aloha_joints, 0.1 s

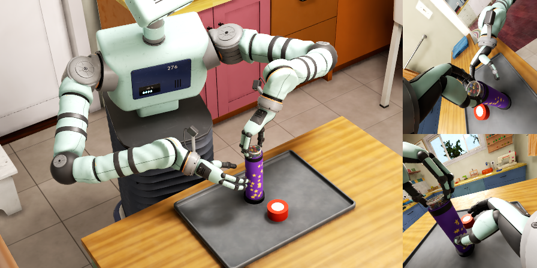R joints 72 38 -50 104 -149 44 -91, 569 92 109, -8 90 -43, 100 9 1, 60, tips 13 3 105, 18 75 105, 3 75 106. L joints 92 67 -50 99 124 -84 19, 564 136 179, 1 0 -100, -50 87 0, 36, tips 12 -14 105, 18 -63 106, 3 -63 106. Torso joints 141. Base. Camera 1823 -345 1270, -77 21 -61, 30 95 -6
[1.612, 1.164, -0.872, 1.735, 2.162, -1.465, 0.333, 0.45, 0.012, -0.014, 0.105, 0.018, -0.063, 0.106, 0.003, -0.063, 0.106, 1.258, 0.658, -0.877, 1.816, -2.600, 0.768, -1.582, 0.75, 0.013, 0.003, 0.105, 0.018, 0.075, 0.105, 0.003, 0.075, 0.106, 0.141, 0.000, 0.000, 0.000]

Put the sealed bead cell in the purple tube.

[1.613, 1.164, -0.872, 1.736, 2.162, -1.465, 0.333, 0.48, 0.012, -0.013, 0.105, 0.018, -0.065, 0.106, 0.003, -0.065, 0.106, 1.258, 0.658, -0.877, 1.816, -2.600, 0.768, -1.581, 0.75, 0.013, 0.002, 0.105, 0.018, 0.075, 0.105, 0.004, 0.076, 0.106, 0.141, 0.000, 0.000, 0.000]
